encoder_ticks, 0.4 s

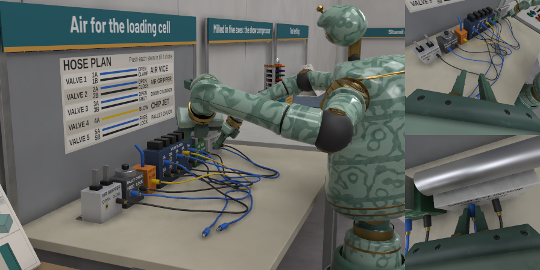R joints 102 44 -119 70 -112 40 29, 692 -359 55, 56 0 -83, -1 -100 -1, 14. L joints 131 100 -107 102 -78 86 -78, 435 442 266, 45 -62 -64, -81 -58 0, 28. Torso joints 275. Base. Camera -104 1609 532, 40 -90 -20, -92 -40 0
3207,2545,689,2848,778,2501,2383,14,3535,3189,830,3211,1157,3026,1157,28,275,0,0,2048

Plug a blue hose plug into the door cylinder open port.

3211,2554,686,2867,741,2494,2425,28,3535,3189,831,3212,1156,3027,1157,28,275,1,0,2049
